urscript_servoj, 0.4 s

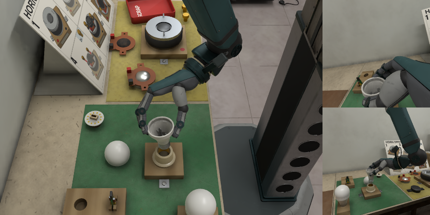R joints -39 101 107 -93 69, 347 281 129, 13 83 -55, 99 -16 0, 45, tips 16 15 124, 21 77 126, 4 74 125. Torso joints 963. Camera 347 722 736, 0 -64 -77, -100 0 0
servoj([-0.6821, 1.7712, 1.8654, -1.6145, 1.1967])
rq_move(135)
set_thumb([0.016, 0.015, 0.124])
set_index([0.021, 0.077, 0.126])
set_middle([0.004, 0.074, 0.125])
set_torso([0.963])

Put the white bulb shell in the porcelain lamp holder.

servoj([-0.6888, 1.7922, 1.8436, -1.6259, 1.1762])
rq_move(174)
set_thumb([0.016, 0.028, 0.122])
set_index([0.021, 0.067, 0.123])
set_middle([0.004, 0.070, 0.124])
